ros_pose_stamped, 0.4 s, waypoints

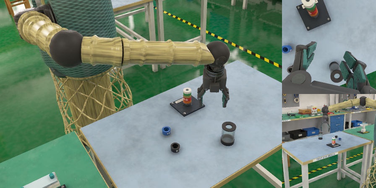R 714 286 138, -14 10 -99, 60 80 0, 76. Base. Camera 1416 -326 852, -74 33 -59, 46 88 -9
pose: {position: {x: 0.7137, y: 0.2861, z: 0.1375}, orientation: {x: -0.315, y: -0.945, z: -0.027, w: 0.081}}
gripper: {position: 0.0759}
base: {forward: 0.0000, left: 0.0000, turn_left: 0.000}

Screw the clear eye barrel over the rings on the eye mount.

pose: {position: {x: 0.7648, y: 0.2843, z: 0.1322}, orientation: {x: -0.020, y: -0.999, z: -0.002, w: 0.040}}
base: {forward: 0.0006, left: 0.0000, turn_left: 0.000}
